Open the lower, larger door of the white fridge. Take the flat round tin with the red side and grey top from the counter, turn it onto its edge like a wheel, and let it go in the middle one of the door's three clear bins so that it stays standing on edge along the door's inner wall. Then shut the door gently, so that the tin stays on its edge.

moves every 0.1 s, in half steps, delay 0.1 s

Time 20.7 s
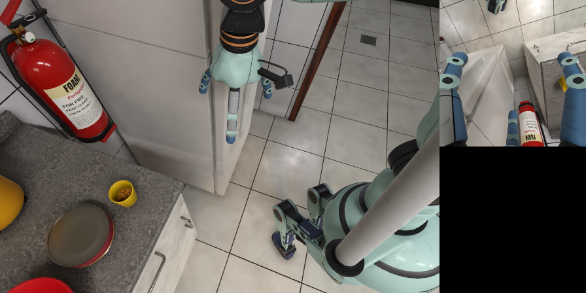C559 R506596334499600500408499460142t500418647i571541647m429541647e592536325

hold
R500496500
R500484500e499486498
R500470500e499468498
R500460500e499458496
R500450500e499458496
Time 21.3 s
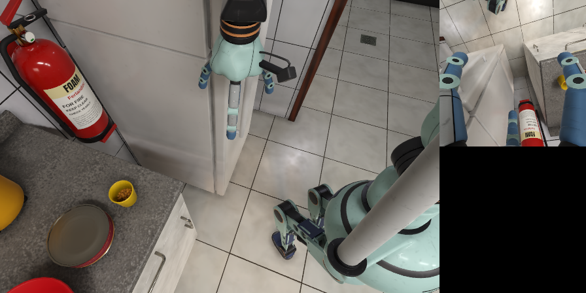C559 R506590334499600500408499460142t500418647i571541647m429541647e592530324

R498446501e499460498
R500454500e499460498
R501460502e499460498
R501462502e499458498
R500460500e499456498
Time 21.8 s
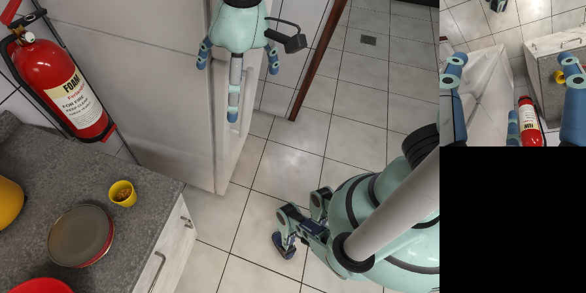C559 R506578334499600500408499460142t500418647i571541647m429541647e592521324

R500460500e499456498
R501460502e499454498
R501462502e499452498
R500470500e499450498
R499484498e499464498
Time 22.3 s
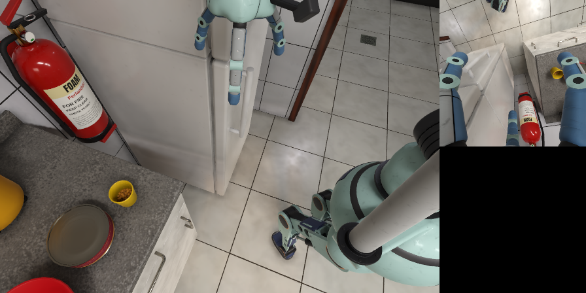C559 R506566334499600500408499460142t500418647i571541647m429541647e592506324

hold
hold
hold
R500498500
hold
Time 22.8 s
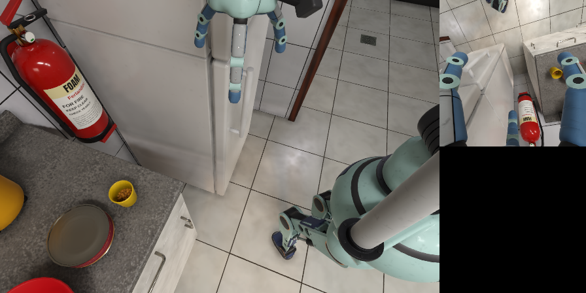C559 R506566334499600500408499460142t500418647i571541647m429541647e592504323

R502502508t500511500i491495500m509495500
R510506514498498501500t500512500i490494500m510494500
R523512529496496501500t500511500i490495500m510495500
R536522548495496504500t500507499i491495499m509495499
R547532564493494504500t500506500i491495500m509495500
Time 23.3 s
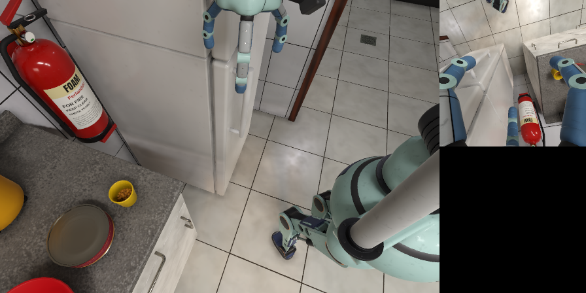C559 R511570340498600497409497458120t500432647i559534647m441534647e596503324

R557540571493492504500t500505500i491494500m509494500
R562546572495492504500t500506500i490494500m510494500
R564550571499490502500t500507500i490494500m510494500
R565552569501490502500t500508500i490494500m510494500
R567556566503488503500t500508500i496498500m504498500
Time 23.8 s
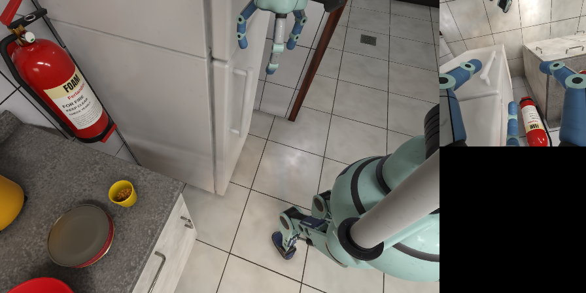C559 R527583360495600492413491451091t500442647i544526647m456526647e604502324

R565560561507488502500t500508500i496498500m504498500
R563564555511486501500t500508500i496498500m504498500
R562568551513484501500t500508500
R557572548515484500500t500506499i488493498m512493498
R552580544519482501500t500503500i499499500m501499500
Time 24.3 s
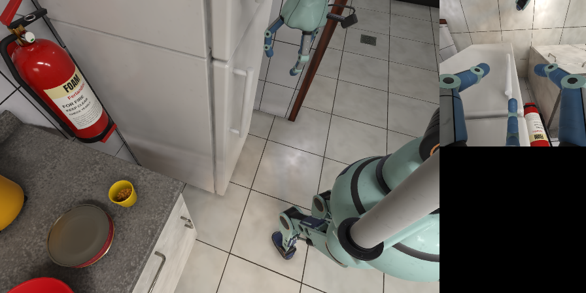C559 R544601375493600500421494439073t500453647i538522647m462522647e607502324

R544588539523480500500t500502500
R534594534523480502500
R523600529524478504500
R514602527524474504500i501501500m499501500
R505604524523472506500
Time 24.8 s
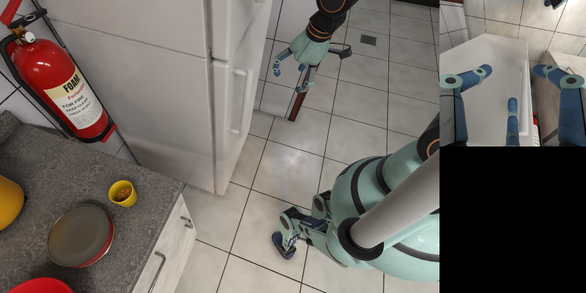C559 R553627386489598518435507424073t500455647i538522647m462522647e601504331

R500592516517476510500
R496558509510484507500
R497534505506488507500
R499526504504490505500
R500528508505492505500
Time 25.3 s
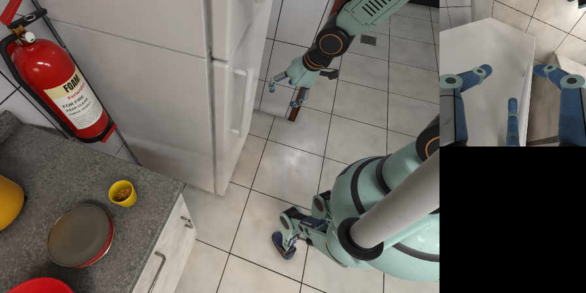C559 R552642388480595525447511416073t500455647i539522647m461522647e594508340

R497530505504492505500
R496528501502490506500
R497538505501484510500
R498554507501476518500
R497562503500472523500
